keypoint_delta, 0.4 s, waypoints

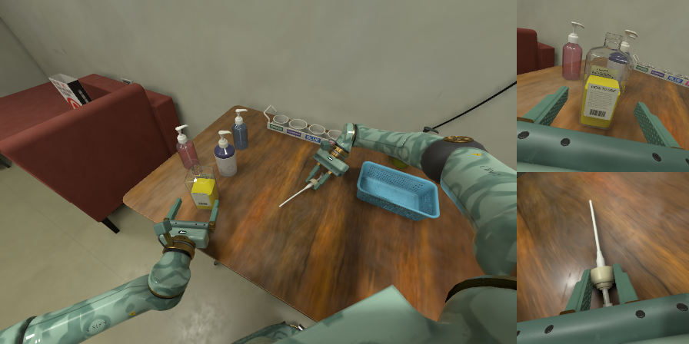R 200 537 429, -55 74 -39, -58 0 82, 31. L -176 466 295, 5 13 99, 100 2 -5, 100. Base. Head -20 48. Camera 555, 0 74 67, 100 0 0

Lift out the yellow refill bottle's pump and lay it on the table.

R500500500496500506504500494 L500500500 B500500500 E501500
